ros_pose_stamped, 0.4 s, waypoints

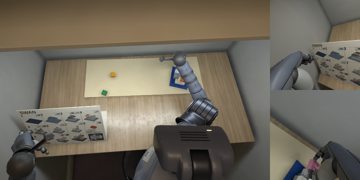R 347 -574 101, -20 -14 -97, 55 -84 0, 15, tips 15 26 124, 15 67 125, 7 44 63, -10 42 57, -22 41 51. L 504 313 339, 0 0 -100, -100 0 0, 96, tips 15 12 123, 21 -106 124, 4 -106 125, -13 -107 122, -28 -104 102. Camera 167 85 1098, 24 -29 -93, -74 -68 2
right_pose: {position: {x: 0.3469, y: -0.5738, z: 0.1008}, orientation: {x: 0.951, y: 0.285, z: -0.118, w: 0.036}}
right_gripper: {position: 0.0145}
right_thumb: {thumb_x: 0.0152, thumb_y: 0.0260, thumb_z: 0.1241}
right_index: {index_x: 0.0148, index_y: 0.0667, index_z: 0.1250}
right_middle: {middle_x: 0.0069, middle_y: 0.0443, middle_z: 0.0633}
right_ring: {ring_x: -0.0103, ring_y: 0.0417, ring_z: 0.0566}
right_little: {little_x: -0.0216, little_y: 0.0412, little_z: 0.0514}
left_pose: {position: {x: 0.5038, y: 0.3131, z: 0.3395}, orientation: {x: -0.707, y: 0.707, z: 0.000, w: 0.000}}
left_gripper: {position: 0.0960}
left_thumb: {thumb_x: 0.0150, thumb_y: 0.0120, thumb_z: 0.1231}
left_index: {index_x: 0.0211, index_y: -0.1056, index_z: 0.1242}
left_middle: {middle_x: 0.0040, middle_y: -0.1062, middle_z: 0.1253}
left_ring: {ring_x: -0.0126, ring_y: -0.1069, ring_z: 0.1215}
left_little: {little_x: -0.0282, little_y: -0.1044, little_z: 0.1022}

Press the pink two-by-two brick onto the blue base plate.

right_pose: {position: {x: 0.3549, y: -0.5682, z: 0.0854}, orientation: {x: 0.961, y: 0.246, z: -0.120, w: 0.032}}
right_gripper: {position: 0.0000}
right_thumb: {thumb_x: 0.0172, thumb_y: 0.0470, thumb_z: 0.1179}
right_index: {index_x: 0.0181, index_y: 0.0459, index_z: 0.1181}
right_middle: {middle_x: 0.0069, middle_y: 0.0452, middle_z: 0.0624}
right_ring: {ring_x: -0.0105, ring_y: 0.0420, ring_z: 0.0565}
right_little: {little_x: -0.0216, little_y: 0.0422, little_z: 0.0504}
left_pose: {position: {x: 0.5032, y: 0.3130, z: 0.3397}, orientation: {x: -0.707, y: 0.707, z: 0.000, w: 0.000}}
